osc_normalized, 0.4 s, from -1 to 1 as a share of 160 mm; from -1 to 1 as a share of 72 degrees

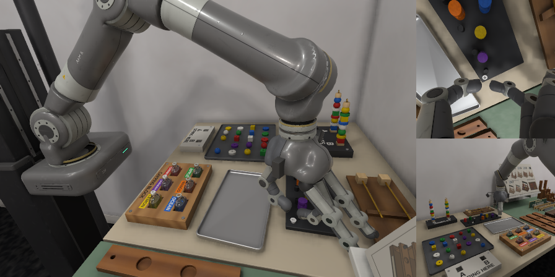R 683 -155 40, 2 -1 -100, 78 -63 3, 14, tips 0 -20 158, 30 122 159, 0 17 160, -30 124 157. Base. Camera 606 -521 391, -20 88 -43, 98 17 -11

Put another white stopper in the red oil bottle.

[0.004, -0.001, -0.128, 0.000, 0.000, 0.000, 0.81, 0.000, 0.000, 0.000, 0.000, 0.000, 0.000, 0.000, 0.000, 0.000, 0.000, 0.000, 0.000, 0.000, 0.000, 0.000]
